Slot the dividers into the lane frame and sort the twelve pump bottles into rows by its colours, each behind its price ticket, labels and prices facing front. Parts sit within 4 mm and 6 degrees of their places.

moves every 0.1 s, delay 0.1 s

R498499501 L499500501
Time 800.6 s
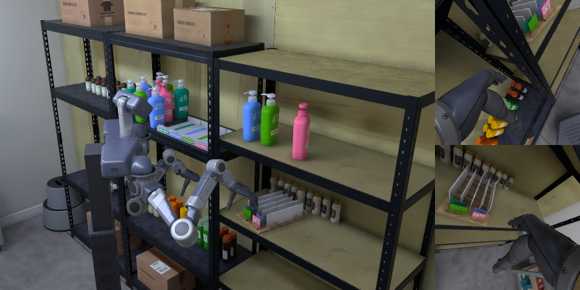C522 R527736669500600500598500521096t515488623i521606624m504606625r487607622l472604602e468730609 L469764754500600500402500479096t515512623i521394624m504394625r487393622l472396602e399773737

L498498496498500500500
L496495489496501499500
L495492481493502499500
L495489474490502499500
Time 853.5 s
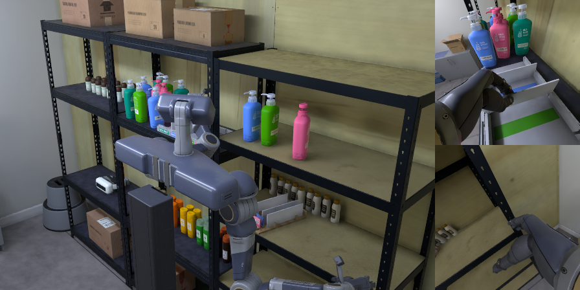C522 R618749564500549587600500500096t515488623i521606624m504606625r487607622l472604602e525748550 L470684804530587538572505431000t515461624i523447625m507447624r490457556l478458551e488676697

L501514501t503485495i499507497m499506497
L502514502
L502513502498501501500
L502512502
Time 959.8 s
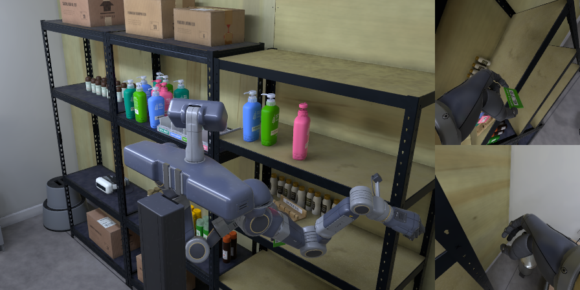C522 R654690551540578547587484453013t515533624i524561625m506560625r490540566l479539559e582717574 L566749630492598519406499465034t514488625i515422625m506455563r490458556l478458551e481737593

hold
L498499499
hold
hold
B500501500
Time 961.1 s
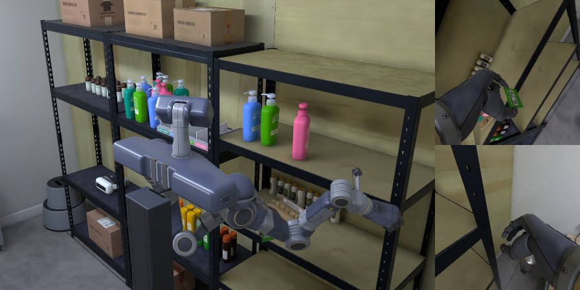C522 R639690566540578547587484453013t515533624i524561625m506560625r490540566l479539559e567717588 L551749643493598519406500466034t514488625i515422625m506455563r490458556l478458551e465738607

B496551499
B496555500
B496559500
B496563499
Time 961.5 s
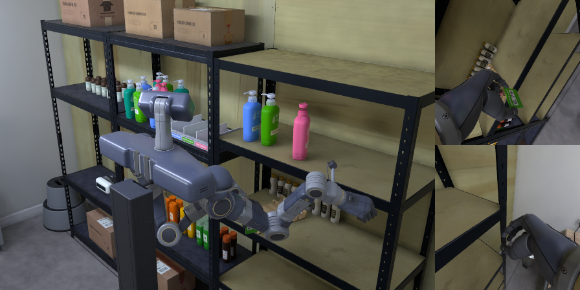C522 R621690582540578547587484453013t515533624i524561625m506560625r490540566l479539559e549717604 L533749660493598520406500466034t514488625i515422625m506455563r490458556l478458551e447738623

B495566499
B495568500
B495569500
B495570500
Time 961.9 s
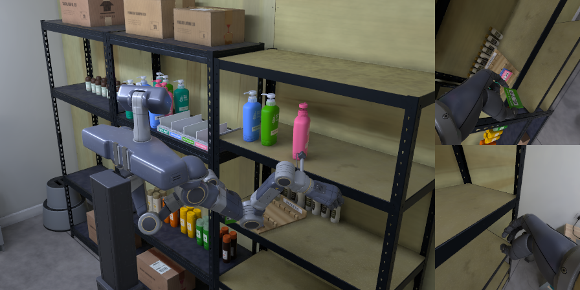C522 R598689602540578547587484453013t515533624i524561625m506560625r490540566l479539559e526717625 L510749680493598519406500466034t514488625i515422625m506455563r490458556l478458551e425738644

B495571500
B495571499
B495570499
B495568500
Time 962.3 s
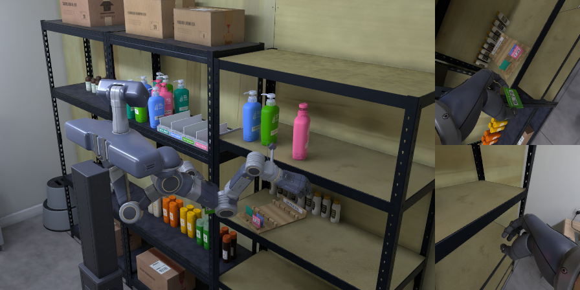C522 R574689623540578547586484452013t515533624i524561625m506560625r490540566l479539559e503717646 L487749702493598519406500467034t514488625i515422625m506455563r490458556l478458551e401737665

B495567500
B496565499
B496562499
B496558500
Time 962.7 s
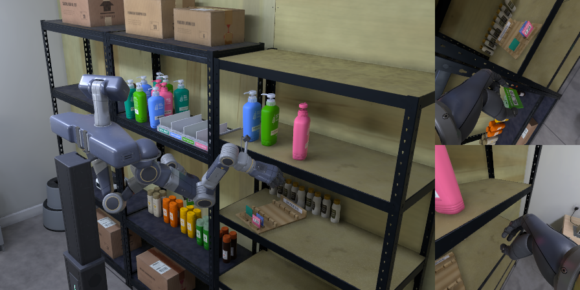C522 R553689643540578547586484452013t515533624i524561625m506560625r490540566l479539559e481717666 L465749721493598519406500467034t514488625i515422625m506455563r490458556l478458551e380737685

B496554500
B496550500
B496545500
B497540500
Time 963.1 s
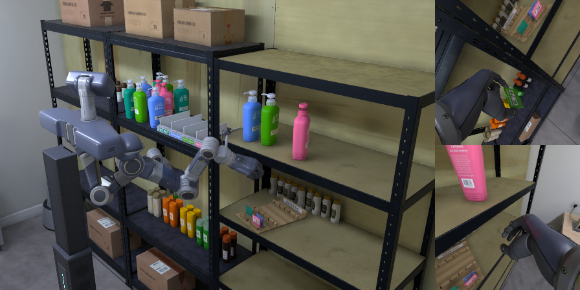C522 R536689659540578547586484452013t515533624i524561625m506560625r490540566l479539559e464717681 L448749737493598519406500467034t514488625i515422625m506455563r490458556l478458551e363737700

B498535499
B498529499
B498523500
B499517500
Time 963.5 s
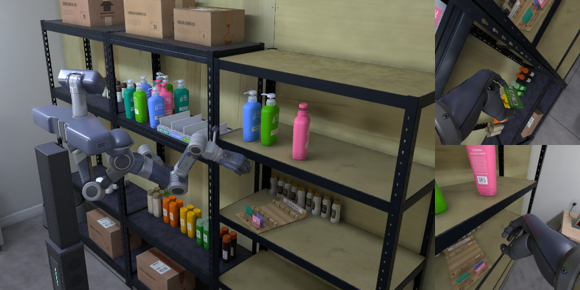C522 R526689668541578547586484452013t515533624i524561625m506560625r490540566l479539559e455717690 L438749746493598519406500467034t514488625i515422625m506455563r490458556l478458551e353737710

B500511500
hold
hold
hold
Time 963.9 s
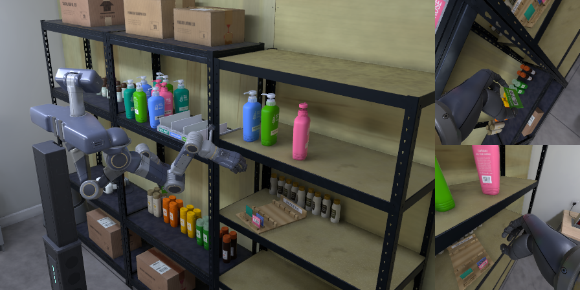C522 R524689670541578547586484452013t515533624i524561625m506560625r490540566l479539559e453717692 L437749748493598519406500467034t514488625i515422625m506455563r490458556l478458551e351737712

hold
hold
hold
hold
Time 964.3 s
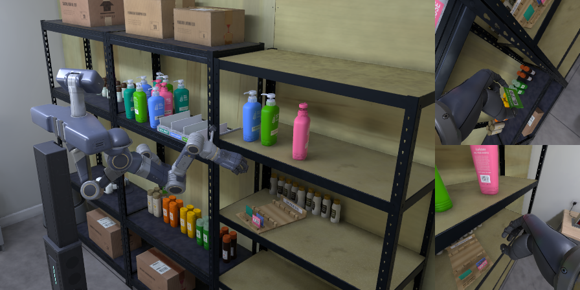C522 R524690669541578547586484452013t515533624i524561625m506560625r490540566l479539559e453717692 L437749748493598519406500467034t514488625i515422625m506455563r490458556l478458551e351738712

hold
hold
hold
R501506504499497500500
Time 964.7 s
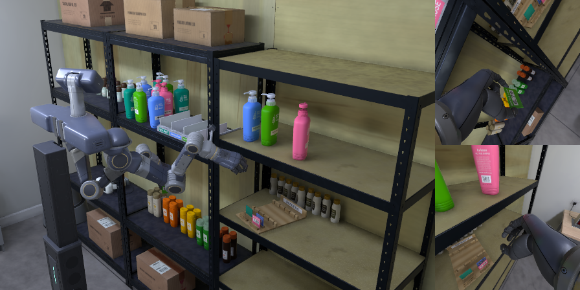C522 R524690669540578547586484452013t515533624i524561625m506560625r490540566l479539559e453717692 L437749748493598519406500467034t514488625i515422625m506455563r490458556l478458551e351737712

R504514509498494501500
R507522514496491501500
R509528517495488501500
R511532520495486502500
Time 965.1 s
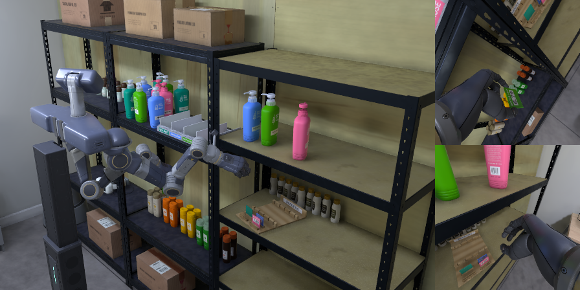C522 R528699675532582548592484465013t515533624i524561625m506560625r490540566l479539559e449721691 L437749748493598519406500467034t514488625i515422625m506455563r490458556l478458551e351737712

R513536523494484502500
R512539526494484502500
R511539528494484502500
R509537530493484501500
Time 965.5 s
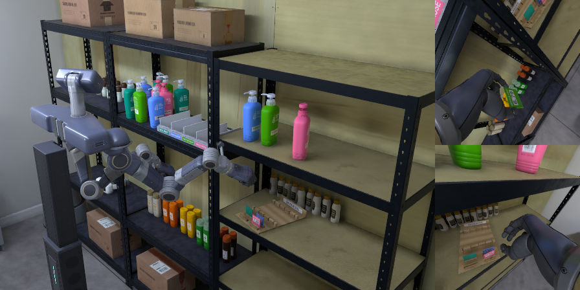C522 R534717686517587546599485491013t515533624i524561625m506560625r490540566l479539559e446726690 L437749748493598519406500467034t514488625i515422625m506455563r490458556l478458551e351737712

R507536531493484501500
R506536533493484501500
R506536534493484501500
R505536535492484500500
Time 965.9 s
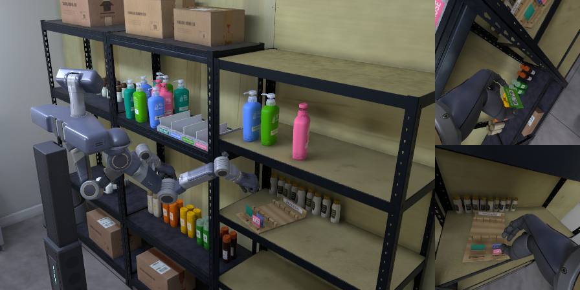C522 R537734701504592539598488518013t515533624i524561625m506560625r490540566l479539559e444727689 L437749748493598519406500467034t514488625i515422625m506455563r490458556l478458551e351738712

R503535535492484500500
R502532533492485500500
R502529531492487499500
R501526526493489499500
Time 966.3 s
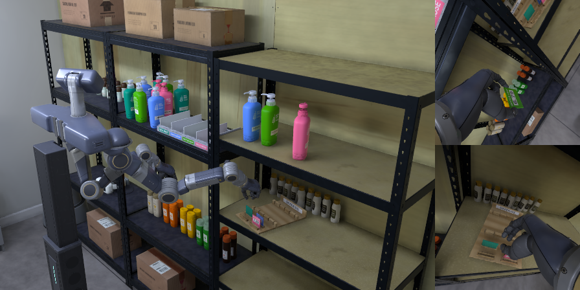C522 R539750715496596526591492541013t515533624i524561625m506560625r490540566l479539559e445726690 L437749748493598519406500467034t514488625i515422625m506455563r490458556l478458551e351738712

R500522521495492500500
R499518513497495500500
R498514506
R499507501
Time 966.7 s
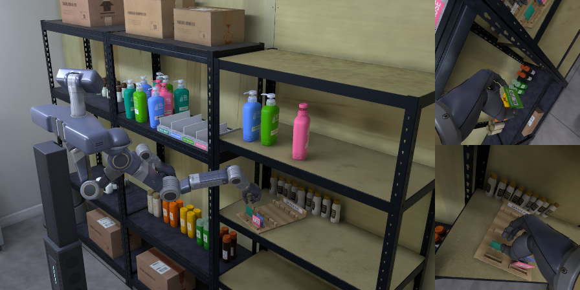C522 R540759721494598521587495549013t515533624i524561625m506560625r490540566l479539559e446725690 L437749748493598519406500467034t514488625i515422625m506455563r490458556l478458551e351738712

R498502500500500499500
hold
hold
R498505501499500500500
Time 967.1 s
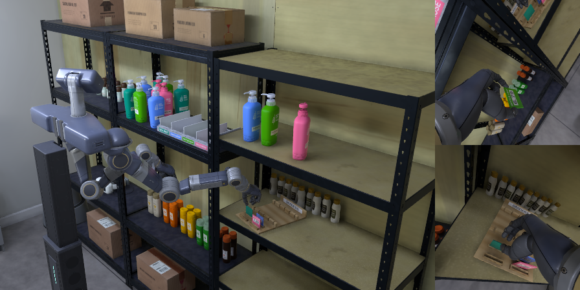C522 R540759721494598521587495549013t515533624i524561625m506560625r490540566l479539559e445726690 L437749748493598519406500467034t514488625i515422625m506455563r490458556l478458551e351738712

R498512501499501501500
R497514501
R498512500
R498509500
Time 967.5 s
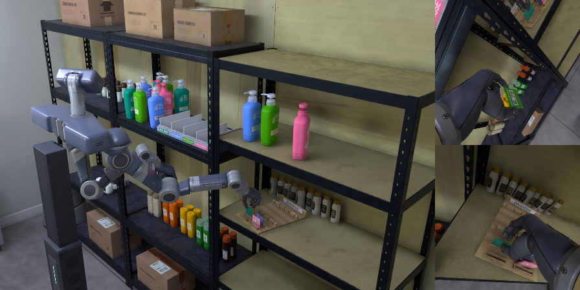C522 R539765722493598520587496549013t515533624i524561625m506560625r490540566l479539559e445727690 L437749748493598519406500467034t514488625i515422625m506455563r490458556l478458551e351738712

R498507499
R498504500
hold
hold
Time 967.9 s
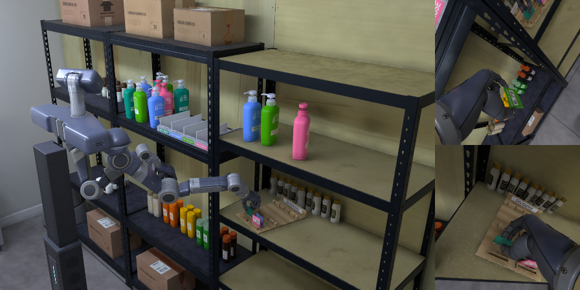C522 R540768722494598520587496549013t515533624i524561625m506560625r490540566l479539559e444727690 L437749748493598519406500467034t514488625i515422625m506455563r490458556l478458551e351738712

hold
Rt500504500i500496500m500496500
hold
Ri500495500m500495500
Rt500504500i500495500m500495500
Ri500495500m500496500
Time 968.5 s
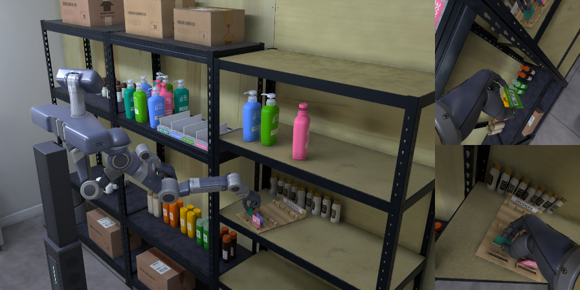C522 R540768722494598520587496549005t516537624i524556625m506556625r490540566l479539559e444727690 L437749748493598519406500467034t514488625i515422625m506455563r490458556l478458551e351738712

Rt499503500i500495500m500495500
Rt500502499i499499499m500499499
Rt501508497i498497498m500497498r500500498l500500499
Rt502514494i498495497m500495496r500500497l500500497
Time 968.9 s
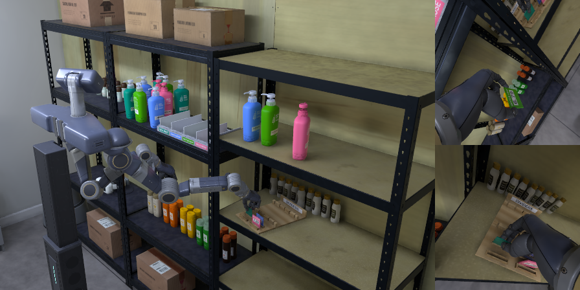C522 R540768722494598520587496549001t515537624i524553625m506553625r490540566l479539559e444727690 L437749748493598519406500467034t514488625i515422625m506455563r490458556l478458551e351738712

Rt502515495m500494497
Ri499494498r500500497
Rm499493497r500500497l501501498
Rt501513495l501501498
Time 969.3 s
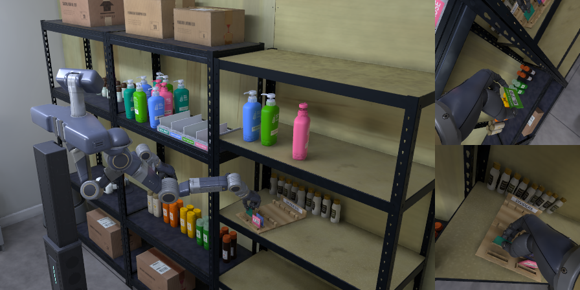C522 R540768722494598520587496549000t516540624i524553625m507553625r490540563l479539557e444727690 L437749748493598519406500467034t514488625i515422625m506455563r490458556l478458551e351738712

Ri498493497r500500497l501501498
Rr500500497l500500498
R498496500 L498495500500502500500
R498490500r500501497l500500498 L498486501501505500500
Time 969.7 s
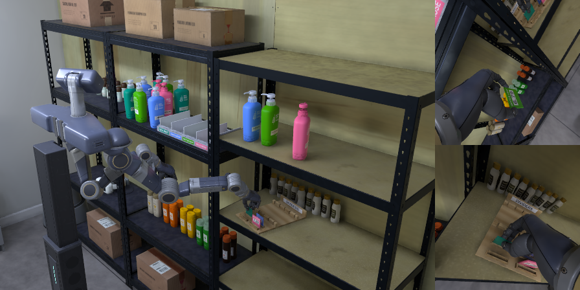C522 R540768722494598520587496549000t515540624i523553625m506553625r491540559l479540554e444727690 L437749748493598520405500467034t514488625i515422625m506455563r490458556l478458551e352737712

R496485498 L499476501501508499500
R493484496 L499467501501510498500
R487485492i499494498r499501499l500501499e494504503 L498459502502513498500
R480487487 L499454502504515497500
